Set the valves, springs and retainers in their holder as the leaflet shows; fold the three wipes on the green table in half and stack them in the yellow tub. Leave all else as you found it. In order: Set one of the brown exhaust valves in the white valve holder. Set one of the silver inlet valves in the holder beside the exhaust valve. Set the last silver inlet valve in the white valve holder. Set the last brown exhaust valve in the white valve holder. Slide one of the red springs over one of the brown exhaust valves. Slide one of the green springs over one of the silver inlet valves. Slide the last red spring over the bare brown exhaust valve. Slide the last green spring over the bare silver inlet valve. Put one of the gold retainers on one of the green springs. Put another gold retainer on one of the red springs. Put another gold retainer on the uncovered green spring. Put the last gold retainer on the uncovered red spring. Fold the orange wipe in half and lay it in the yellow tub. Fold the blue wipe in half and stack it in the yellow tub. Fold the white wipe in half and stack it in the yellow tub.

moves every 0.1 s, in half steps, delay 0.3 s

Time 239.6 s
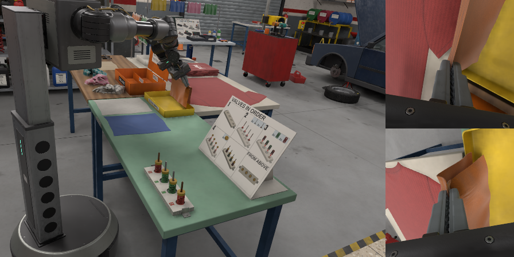C525 R498639699546585525426553459002e466553626 L474639742547585526426553459003e387553711

R495516497 L494518499
R488514492 L487516494
R484514491 L484514491
R482512489 L482512491e481508520
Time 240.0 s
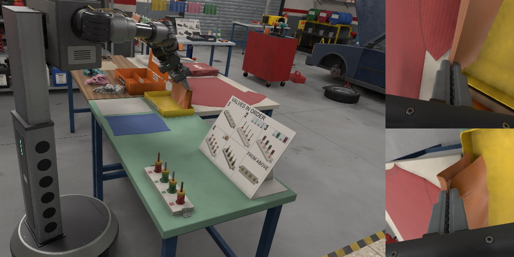C525 R499644699546585526426553459002e464557627 L475644743547585526426553459003e388558709

R479512487 L480510489
R479512487 L478512490
R482514489 L482510489
R482516489 L482514489
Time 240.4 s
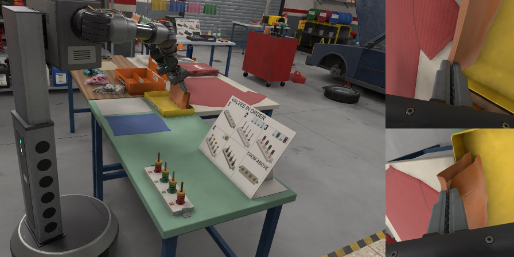C525 R496647697546585526426553459002e465558626 L472647741547584526426554459003e386559711

R484516489 L482514489
R484514489 L482516491
R482516489 L482516491
R482516489 L482518491
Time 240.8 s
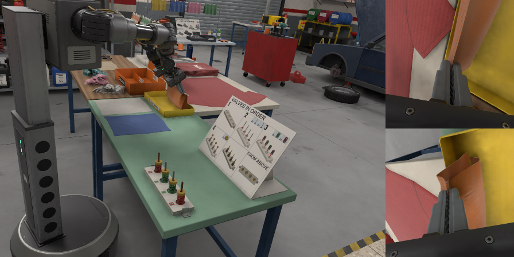C525 R492650695546585526426553459002e466559625 L468650739547584526426554459003e382560715

R482516489 L482518491
R484516491 L482516491
R484518489 L482516491
R484518491 L484516491
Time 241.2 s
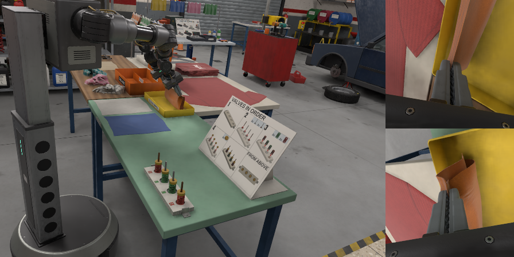C525 R488653693546585526426553459002e466561624 L464653737547584526426554459003e379561717

R484516491 L484518491
R484518491 L484518493
R484520491 L484520493
R486520490 L484520491
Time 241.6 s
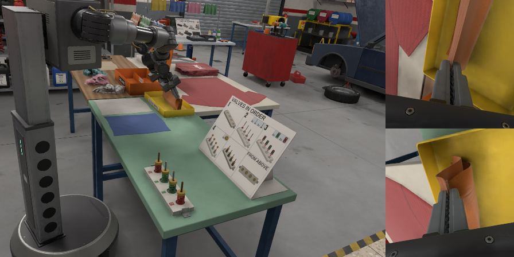C525 R485657691546585526426553459002e466563624 L461657735547584526426554459003e377562719

R486518490 L484520491
R486518490 L484518493
R484518491 L484518493
R484520491 L484518493
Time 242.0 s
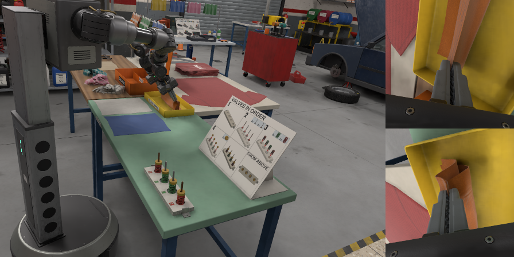C525 R482661690546585525426553459002e466566624 L458661733547584526426553459003e375565720

R484520491 L484520491
R486518490 L484520491
R486518490 L484518493
R484518491 L484518493
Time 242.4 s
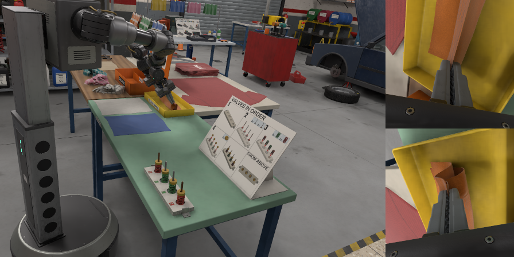C525 R479665688546585526426553459002e465568624 L455665732547584526426554459003e373567721

R484518491 L484518491
R484518491 L484518491
R484518491 L484518493
R486518492 L486518492e496506501
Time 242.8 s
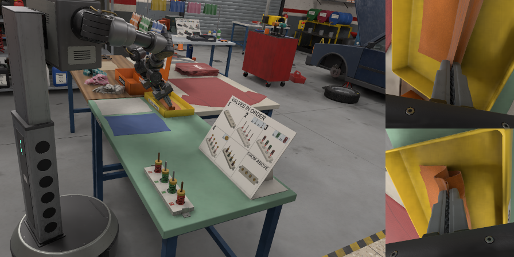C525 R476669686546585526426553459002e464571624 L452669730547585526426553459003e371569721

R488516492 L486516492e498504500
R491510494 L491510494
R493506495 L493506497
hold
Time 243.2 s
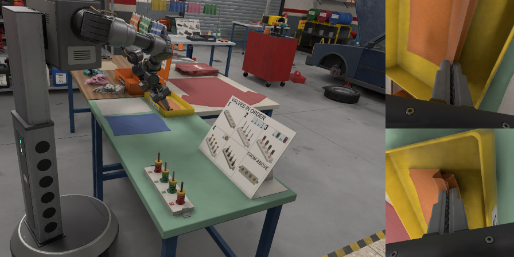C525 R472673684546585525426553459002e463574624 L448673728547584526426554459003e370572722

L498502500
hold
hold
hold
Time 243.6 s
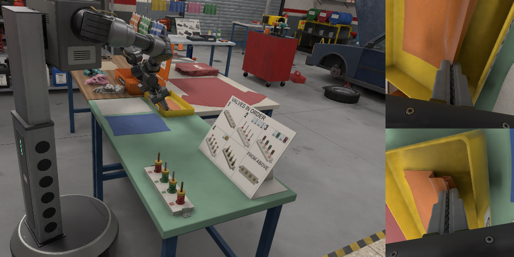C525 R471674684546585526426553459002e462575624 L447674727547584526426554459003e369572722

L498498498
R498498498 L496496499
R495496497 L495496497
R493494495 L493496497
R493494495 L493494497
R493494495 L493494497
R495494495 L493494497
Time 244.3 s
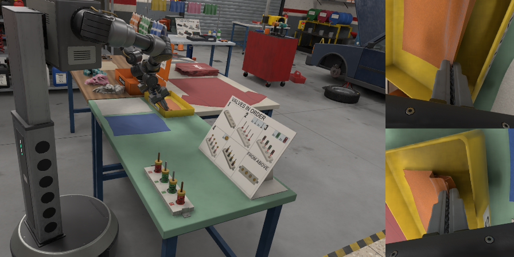C525 R471674684546585526426553459002e462575624 L447673727547584526426553459003e369572722

R495496497 L493496497
R495496497 L496496499
L498496498
hold
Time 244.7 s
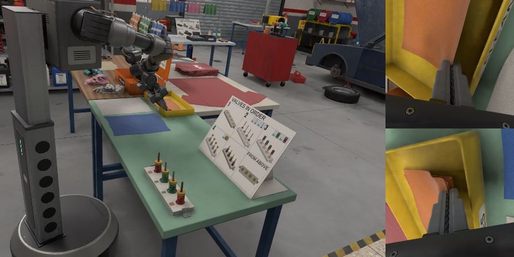C525 R469672683546585526426553459002e463574624 L445672726547584526426554459003e368571723

hold
hold
R502496500500500500513 L502498502500500500512
R504494501 L503496504
